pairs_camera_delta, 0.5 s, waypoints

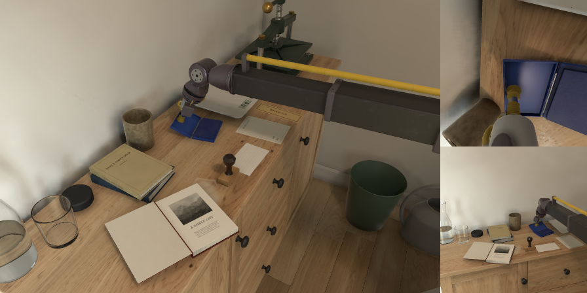R -125 -83 1146, -41 65 64, 91 29 28, 0. Camera 1465, 0 -79 -61

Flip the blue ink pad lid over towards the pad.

position x=+12 y=-16 z=-6 rotation rx=+7.1 ry=-2.6 rz=+22.4
